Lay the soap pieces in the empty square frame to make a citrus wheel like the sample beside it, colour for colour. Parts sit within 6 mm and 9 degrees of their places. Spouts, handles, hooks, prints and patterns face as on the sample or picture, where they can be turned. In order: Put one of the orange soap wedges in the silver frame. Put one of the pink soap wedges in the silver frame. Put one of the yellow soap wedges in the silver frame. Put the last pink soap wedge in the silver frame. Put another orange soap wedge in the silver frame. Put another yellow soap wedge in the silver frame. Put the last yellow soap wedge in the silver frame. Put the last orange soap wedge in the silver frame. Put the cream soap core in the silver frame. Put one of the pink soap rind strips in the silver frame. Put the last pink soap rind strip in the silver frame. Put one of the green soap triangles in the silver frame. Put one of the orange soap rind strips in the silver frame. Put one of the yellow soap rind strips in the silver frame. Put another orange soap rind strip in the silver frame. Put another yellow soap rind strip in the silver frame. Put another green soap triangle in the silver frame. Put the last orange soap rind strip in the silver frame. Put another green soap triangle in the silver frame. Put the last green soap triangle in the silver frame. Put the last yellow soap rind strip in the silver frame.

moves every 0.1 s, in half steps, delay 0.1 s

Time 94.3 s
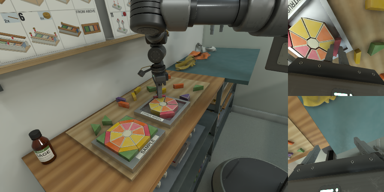C528 R625543529500600500578500562110e685462517 L513598422500600500489500599017e505503368

L500500500500500500500
hold
L500494500
L500486500
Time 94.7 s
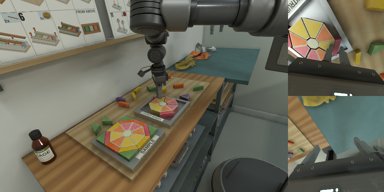C528 R625543529500600500578500562110e685462517 L513598422500600501489499599022e505503367

L513482504e503480505
L535480516500498500500e506484524
L558482529500496500519e508490541
L577492536500496500500e511494555
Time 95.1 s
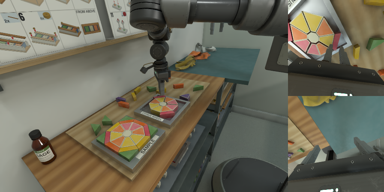C528 R625543529500600500578500562110e685462517 L516594423500600501489499599022e505500369

L589498542500496500500
L591500541500496500500
L594498542500496500500
L594500542499496498500
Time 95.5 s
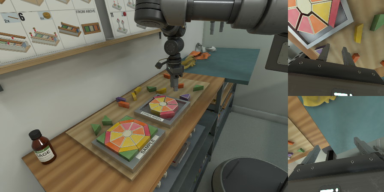C528 R625543530500600500578500562110e685462517 L536593433500600501486499599041e508499382

L594500542499494498500e539498588
L592500543
L589500542500496500500
L583506538500496500500
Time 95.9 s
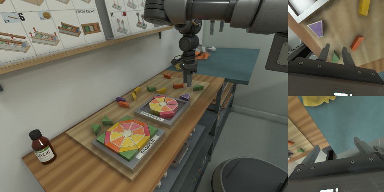C528 R625543530500600500578500562110e685462517 L556593442500600500482500598041e516499401

L570510531500496500500
L550510522
L527508513
L512508505
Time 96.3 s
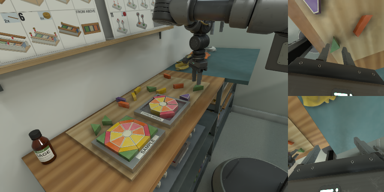C528 R625543530500600500578500562110e685462517 L569595448500600500480500598041e524501414

hold
L499502498
hold
hold
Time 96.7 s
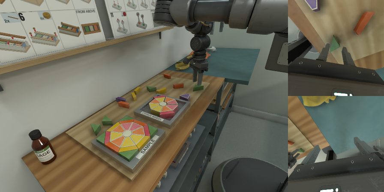C528 R625543529500600500578500562110e685462517 L569596448500600500480500598041e525502416

hold
L500512500
L501524502
L503522501
L500514500
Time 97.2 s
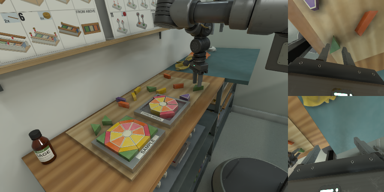C528 R625543529500600500578500562110e685462517 L570599448500600500480500598041e525504416

L500508500
L500504500
hold
L500500500500500500489
hold
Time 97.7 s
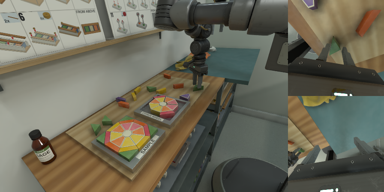C528 R625543529500600500578500562110e685462517 L570601448500600500480500598041e525506416

hold
hold
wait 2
L500488500
L502476499e502476499
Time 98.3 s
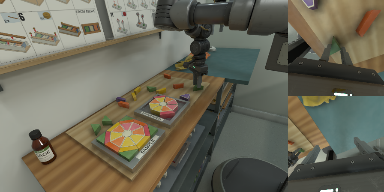C528 R625543529500600500578500562110e685462517 L570601449500600500480500598032e525506416

L502462499e500464496
L496454497e497458490
L478456491e491448478
L451466485500502500500e479446459
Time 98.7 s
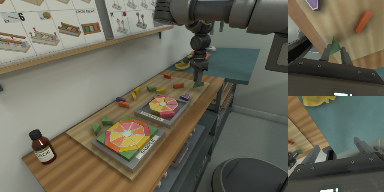C528 R625543530500600500578500562110e685462517 L570594448500600500480500598032e525500415

L429482476500504500500
L415494470500504500500
L406500467500504500500
L406500467500504500500
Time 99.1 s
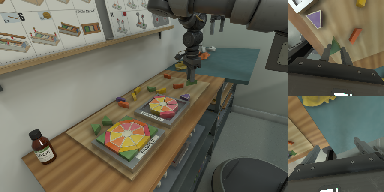C528 R625543530500600500578500562110e685462517 L556589444500600500482500598032e519493404

L405500468500504500500
L407500469500504500500e474494432
L407500469500504500500e478494435
L409498468500504500500e479508437
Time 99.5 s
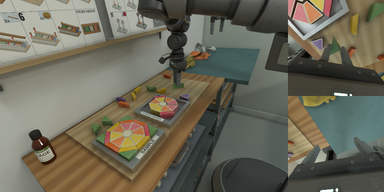C528 R625543529500600500578500562110e685462517 L536590437501600500485500599032e511493388

L412500469500504500500e480512440
L423502472e487506453
L440504479499502503500e492508472
L460506487499502503500e494506480
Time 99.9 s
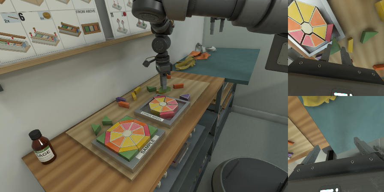C528 R625543529500600500578500562110e685462517 L520590431501600500488500599032e507495376

L481510494
L495508498
L500506500
hold
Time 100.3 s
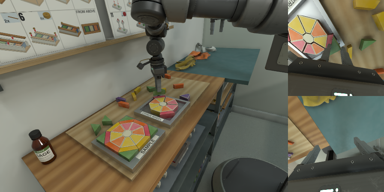C528 R625543529500600500578500562110e685462517 L513591428500600500489500599032e507496374

L500502500
hold
hold
hold
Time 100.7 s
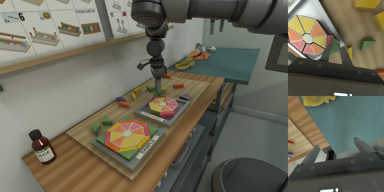C528 R625543529500600500578500562110e685462517 L513592429500600500489500599032e507496374

L500500500
L498504501499502498500
L498510501498502496500
L500512500
L502510499
L501506497
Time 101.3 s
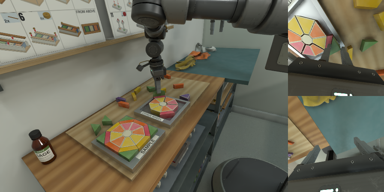C528 R625543529500600500578500562110e685462517 L512594429502600499489501599032e507498375

L501504497
L501504497
L499506498
L500508500
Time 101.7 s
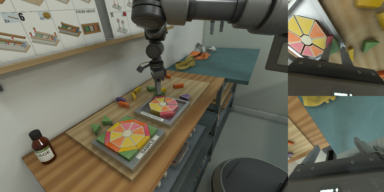C528 R625543529500600500578500562110e685462517 L513595428501600499489501599032e507498375

L500510500
L500508500
L500506500
L502506499
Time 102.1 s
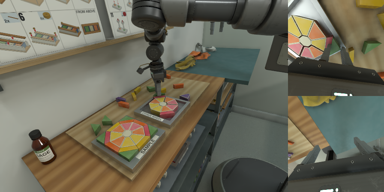C528 R625543529500600500578500562110e685462517 L512597428501600499489501599032e506500375

hold
hold
hold
L500500500500500500505
hold
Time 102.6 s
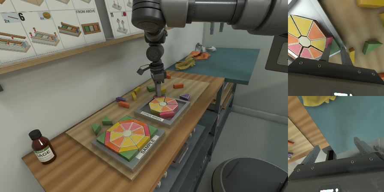C528 R625543529500600500578500562110e685462517 L513598428501600499489501599032e506500375

hold
hold
L500494500
L500488500
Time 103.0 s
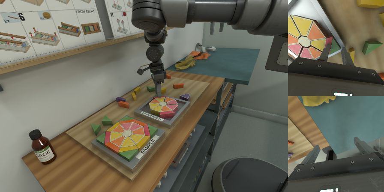C528 R625543529500600500578500562110e685462517 L513598428501600499489501599037e506500375

L512482510
L532480526500502500500
L554482548501504502500
L572490564501504502500
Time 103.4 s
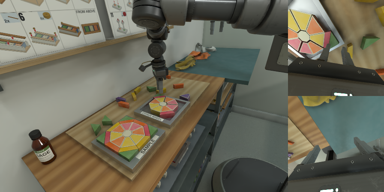C528 R625543529500600500578500562110e685462517 L517594432501600499490501600037e507498377

L582498575500506500489e530494588
L584500576500506500500e536496592
L581502573501506502500e538500586
L575506567e542504582
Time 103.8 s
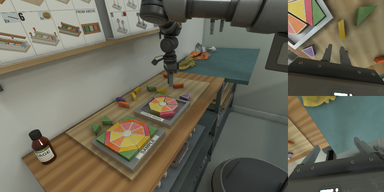C528 R625543530500600500578500562110e685462517 L531593445501600499494501600026e513497394

L563508557502504499500e536508565
L545510540502504499500
L525508523
L511508508
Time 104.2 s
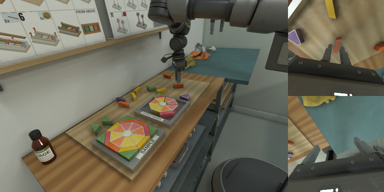C528 R625543530500600500578500562110e685462517 L545595458500600500497500600026e520499408

L503504501500500500500
hold
hold
L500514500
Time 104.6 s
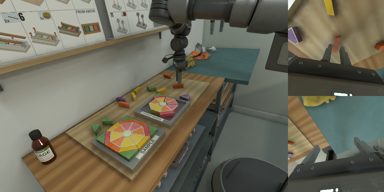C528 R625543529500600500578500562110e685462517 L546596459500600500497500600026e521500410

L501524502
L500524500
L498516501
L500508500
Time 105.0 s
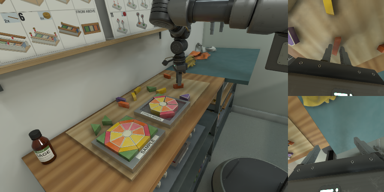C528 R625543530500600500578500562110e685462517 L546600459500600500497500600026e521502411

hold
hold
L500500500500502500488
hold
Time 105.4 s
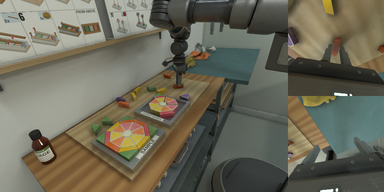C528 R625543529500600500578500562110e685462517 L546601459500600500497500600026e521503411

L500500500500500500500
hold
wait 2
L500490500
L500476500
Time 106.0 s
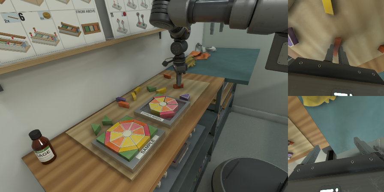C528 R625543529500600500578500562110e685462517 L546601459500600500498500600017e521503411

L500460500
L498452496500498500500
L485456483500492500500
L469466471500484500500
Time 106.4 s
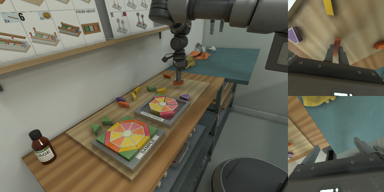C528 R625543530500600500578500562110e685462517 L546594459500600500497500600017e521499409

L452482455500474500500e470486446
L441494443500468500500e467490436
L437500440500466500500
L436500438500464500500
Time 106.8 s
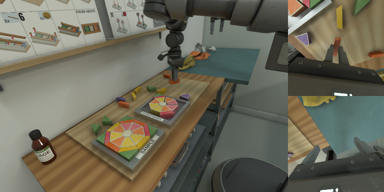C528 R625543530500600500578500562110e685462517 L538589452500600500483500599017e515495399

L437500440498464501500
L437500440498464501500
L438500442500466500500
L436500441500466500500
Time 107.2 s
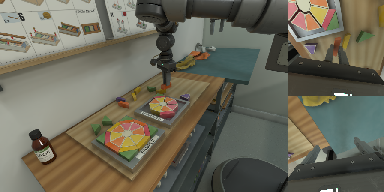C528 R625543529500600500578500562110e685462517 L524589437500600500456500590017e509496383

L437500440500466500500
L437500440500466500500e489500436
L442500444500468500500
L447500451500470500500
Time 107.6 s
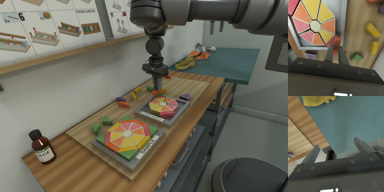C528 R625543529500600500578500562110e685462517 L510589424500600500435500576017e506498368

L460504462498476501500
L474508475498484501500
L486510487
L495510496
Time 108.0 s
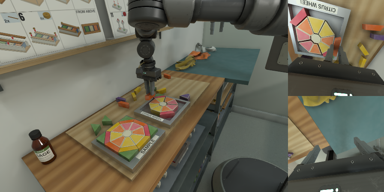C528 R625543529500600500578500562110e685462517 L501590416500600500422500563017e505499360

L500506500
hold
hold
L502502499502500499500
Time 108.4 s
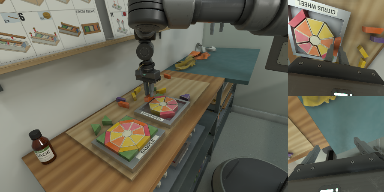C528 R625543529500600500578500562110e685462517 L501592415500600499422500562017e505500360

L500506500504500500500
L500508500506502499500
L500508500
L500510500
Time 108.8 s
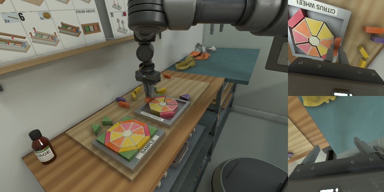C528 R625543529500600500578500562110e685462517 L501593415501600502422499563017e504501358

L502510499502500499500
L504508498
L504506498
L504504498
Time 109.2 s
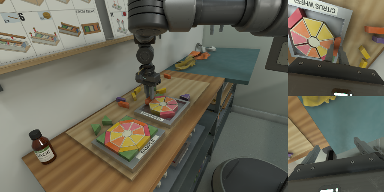C528 R625543530500600500578500562110e685462517 L501595415501600503422499563017e504502357

L504506498
L502508499
L500508500
L500506500
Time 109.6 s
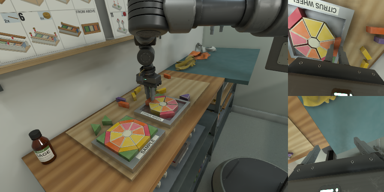C528 R625543529500600500578500562110e685462517 L502597415501600503422499563017e504503357

L500506500
hold
L500502500
hold
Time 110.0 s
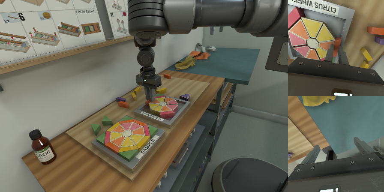C528 R625543529500600500578500562110e685462517 L501598415501600503422499563017e504504357

hold
L500500500500500500505
hold
hold
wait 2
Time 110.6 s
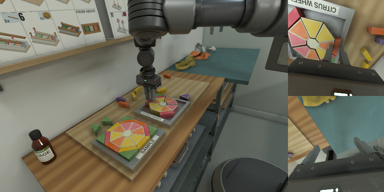C528 R625543529500600500578500562110e685462517 L501598415501600503422499563022e504504357

L500494500
L502488499
L508482512500504500500
L518478531498512501504
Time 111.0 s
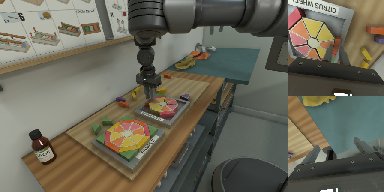C528 R625543529500600500578500562110e685462517 L501597415501600503422499563022e504503357

L529482552498520501500e506482560
L539492570498526501500e508482572
L542498577498528501500
L544500576498528501500
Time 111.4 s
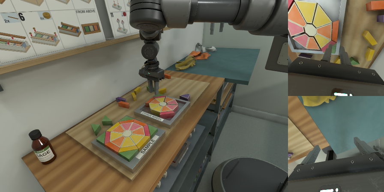C528 R625543529500600500578500562110e685462517 L508593427501600502433499574026e505500368

L542502573498528501500
L540506569498526501500
L534508557498522501500
L523512540498516501500
